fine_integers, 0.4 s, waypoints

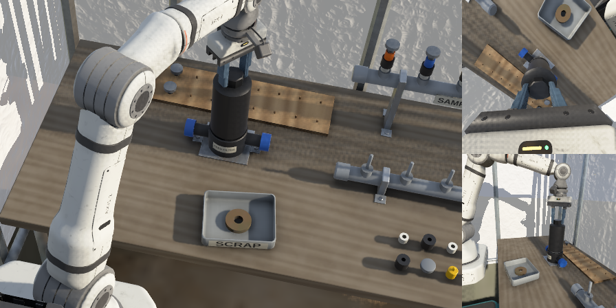R 543 -183 225, 0 0 -100, -73 68 0, 40. Camera -530 -320 1354, 61 7 -79, 19 -98 6
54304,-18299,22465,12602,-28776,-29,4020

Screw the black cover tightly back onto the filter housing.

54333,-18164,22420,6,-31369,84,74
